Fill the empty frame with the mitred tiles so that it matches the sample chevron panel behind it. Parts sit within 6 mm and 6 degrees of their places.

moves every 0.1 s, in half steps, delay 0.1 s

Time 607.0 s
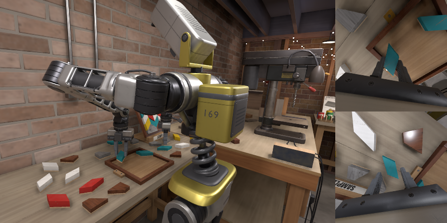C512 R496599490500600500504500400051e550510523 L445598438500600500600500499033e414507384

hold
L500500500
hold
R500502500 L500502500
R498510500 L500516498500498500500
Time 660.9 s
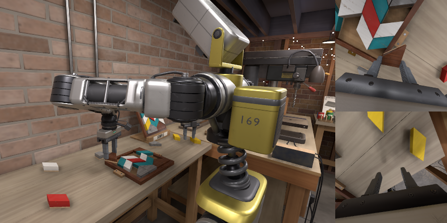C512 R536597510500600500589500545052e603516500 L434595433500600500461500408049e433516365

R553508580502512500500 L496510560502538500500
R541506564500510500500 L498512548502530502500
R528502543500508500500 L499508532500520502500
R517502525 L499504520500512500500
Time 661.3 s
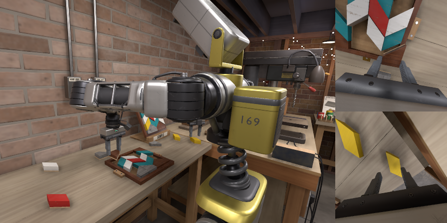C512 R545599523500600500592501538052e607517498 L434597444500600500442500419049e437519374

R506502512
hold
hold
hold
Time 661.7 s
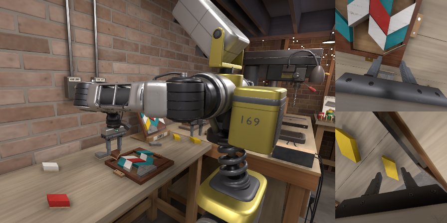C512 R547599526500600500593500537052e608517498 L433597445500600500439500421049e438520377

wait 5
R498502500500502498500 L500508500
R498506500 L500516500
R500512500 L500520500
R500514500 L500518500
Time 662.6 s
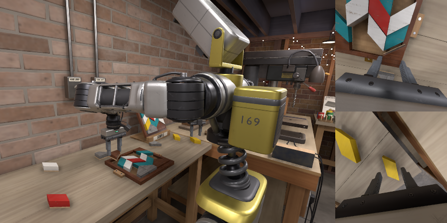C512 R546600526500600500593500536052e607517499 L433599445500600500439500421049e438521377

R500514500 L504518500
R500514500 L508516500
R500512500 L506512500
R500510500 L502510500
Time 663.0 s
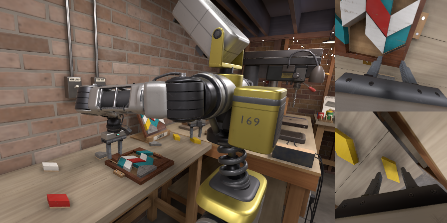C512 R546603526501600500593500537052e606517499 L434603445500600500439500421049e439523378

R500508500 L500514500
R500506500 L500518500
R500504500 L498512500
R500502500500500500476 L498506500500500500510
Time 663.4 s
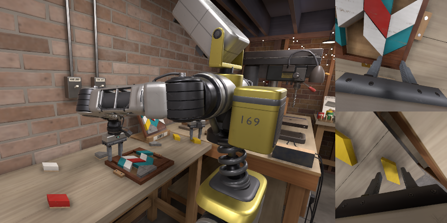C512 R546604526500600500593500536052e605518499 L434606445500600500439500421049e439525378

L500502500500500500504
hold
hold
R500498498 L500498500
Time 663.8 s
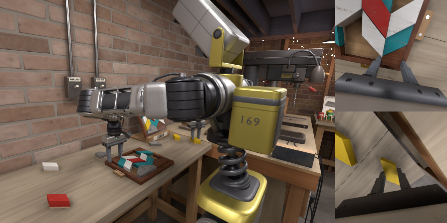C512 R546605526501600500593500536033e605518499 L434607445500600500439500421053e439525378

R500486498500500500495 L500490500
R500470500 L500480500
R498456498 L500472500500498500500
R494450492500502500500 L498468500500494500514
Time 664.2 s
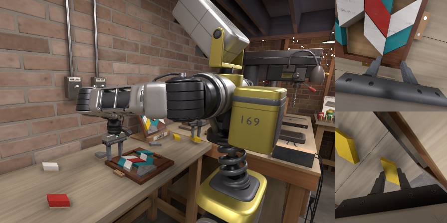C512 R546600525501600500593499537033e606517499 L434604445500600500439500421053e439524378

R479458475500504500500 L496474498500478500500
R460472456500506500500e486490507 L494484498500462500500e496494496
R441482436500508500500e469488513 L490494498500444500500e498494498
R429488421500510500500 L488498496500432500500e498494500
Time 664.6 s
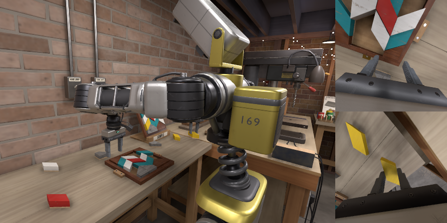C512 R540592518500600501594500533033e607516499 L433599445500600500458500409067e438521377

R426492413498510500500 L488498496500428500500e498496498
R427492415498510500500 L488500496500428500500e500498498
R427494415500512500500 L488500496500428500500
R427498415500512500500 L488502496500428500500
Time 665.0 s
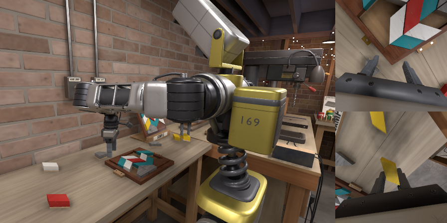C512 R524590500501600500597499526033e594514504 L431598444500600500511500401067e438520376

R427500415498510502500 L488502496500426500500
R425498415498510502500 L488500498500428500500
R426500413500512500500 L490500498500438500500
R427502415500512500500 L492502498500450500500
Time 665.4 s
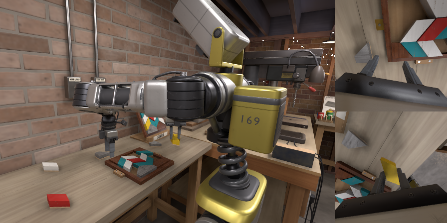C512 R507590481500600500598500517033e574514507 L428599444500600500561500421067e438520376

R427506415500510500500 L494502498500466500500
R427506415500510502500e393508472 L498500498500482500500
R427506415500510502500e396506464 L500500500500492500500
R427508417498510500500e404514458
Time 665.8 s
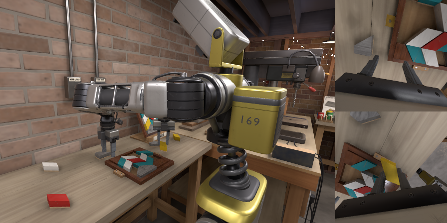C512 R489592459500600501600499508033e544516500 L427599443500600500578500437067e438521376

R437510426498510500500e420518457 L500498500
R450512442500508502500e436510461
R467510463500506502500e459508472 Le500496500
R479504479
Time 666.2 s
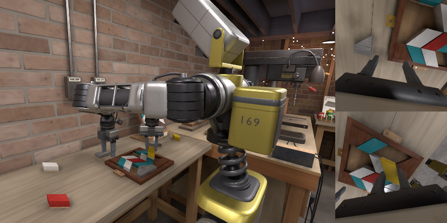C512 R478594447500600500600500503033e531519493 L427599443500600500578500437067e438521376

R492500490
hold
R500500500
hold
B502500500
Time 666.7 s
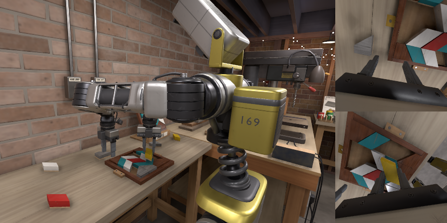C512 R476594445500600500600500502033e528519491 L427599443500600500578500437067e438520376

B510500500
B525500500
B539500500
B545500500
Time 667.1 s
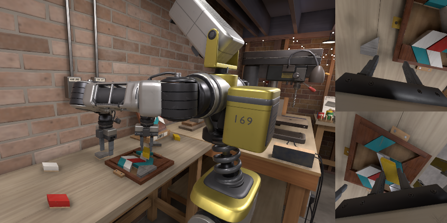C512 R469594451500600500600500502033e520519497 L420599449500600500578500437067e430520382

B542500500
B530500500
B513500500
hold
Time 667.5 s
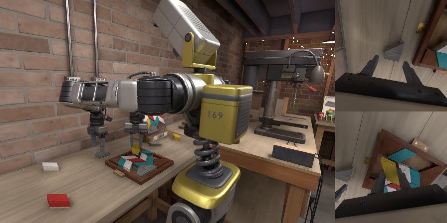C512 R458594460501600500600499502033e510519505 L408599458500600500578500437067e420520390

hold
L500500500
hold
hold
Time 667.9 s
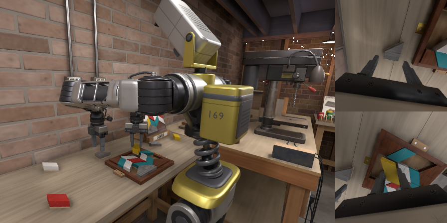C512 R458594459500600500600500502033e510519505 L409599457500600500578500437067e420520390

hold
R504506500 L502506500
R506512500 L504512500500502500500
R506518496 L502518500
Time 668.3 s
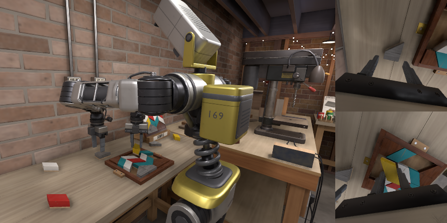C512 R459595459500600500600500502033e510520505 L409600457500600500578500437067e420521390

R504520492 L502520500
R502520492 L500522500
R500518498 L500520500
R502522500 L500514500
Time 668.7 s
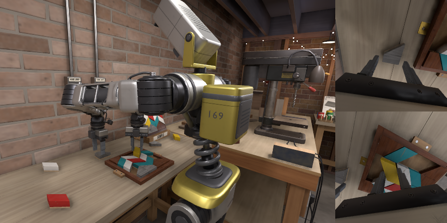C512 R459600458500600500600500502033e510523504 L410605457500600500577500436067e421524391

R504524500 L500510500
R504516498
R502506500500500500510 L500502500500500500478
R502502500500500500504
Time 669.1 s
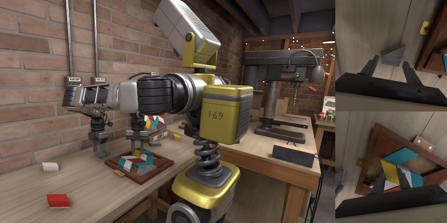C512 R460603457500600500600500502043e510525504 L409606458500600500577500436067e421524392

L500502500
hold
hold
hold
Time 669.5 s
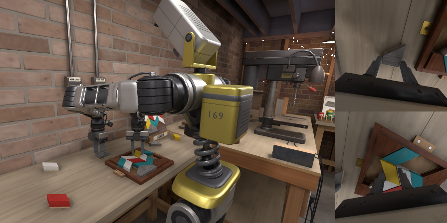C512 R460603457500600500600500502037e510525504 L409606458500600500577500436049e421525392

L500496500
R500494500 L500484500
R502488500 L500470500500500500495
R502484502 L502456500500502500500
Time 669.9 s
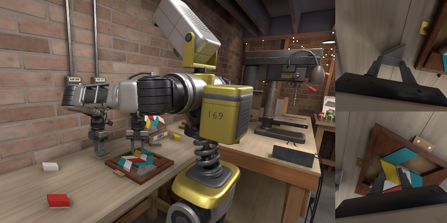C512 R461602457500600500600500502037e510524504 L410603457500600500577500436049e420523391

R506480510500500500514 L504448500500504500500
R519482527500498500500 L514458503500516500500
R534486549 L526474507500528500500
R551488574500496500500 L536486509500540500500
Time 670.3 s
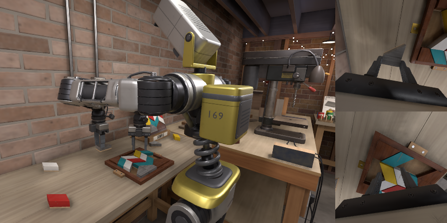C512 R464599462500600500600500503051e513522507 L412595458500600500571500430049e419518390

R562490590500494500500 L542492508500550500500
R566492593500494500500e598480542 L546496508500552500500
R566494593500494500500e599476534 L546496510500552500500
R566494595 L546498510500554498500
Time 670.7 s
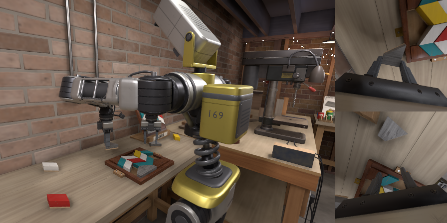C512 R479596484499600500600501507051e538517518 L422593460500600500536501407049e420517391

R566498595500496498500 L548498510498554498500
R566500595500494498500 L548500510500552500500
R566502593500494498500 L546502510500552500500
R566504593502494500500 L546502508500552500500
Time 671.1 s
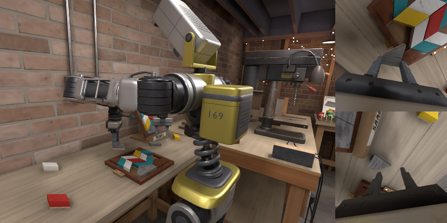C512 R493596505500600499599500511051e559516521 L433593462500600500496500400049e422517394

R566506595502494500500 L546502510500552500500
R566508595 L546504510500552500500
R564508592500496500500e554494490 L544506508500552500500
R555508580500494500500 L540506508500546500500
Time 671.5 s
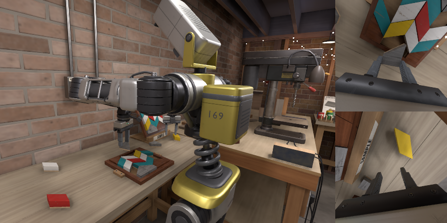C512 R506597523500600500599500514051e572516519 L442594464500600500461500408049e423517397

R543506564 L532506507500536500500
R530506543 L522506503500524498500
R517504525502498500500 L512504502500514498500
R508500512
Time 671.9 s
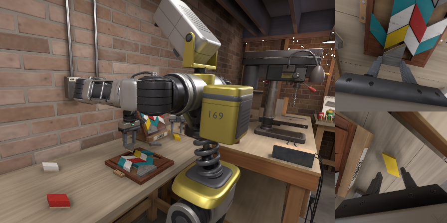C512 R515599536500600500599500517051e579516517 L448595465500600500439500421049e425518400

R502500504
hold
hold
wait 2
L502500500e502490504
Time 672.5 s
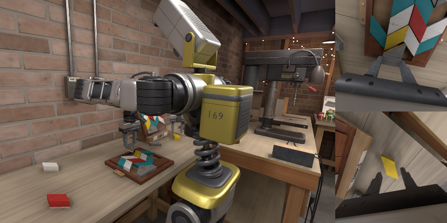C512 R515599537500600500599500517051e579516517 L449595465500600500439500421049e426518400

R500500498 Le502490504
L502498498
L500500498
hold
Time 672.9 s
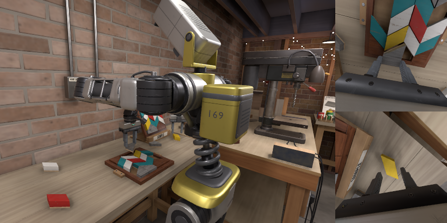C512 R515599536500600500599500517051e579516517 L449595465500600500439500421049e426517401

hold
R500502500 L498506498
R498506500498500498500 L496514498500500502500
R498510500 L496524498
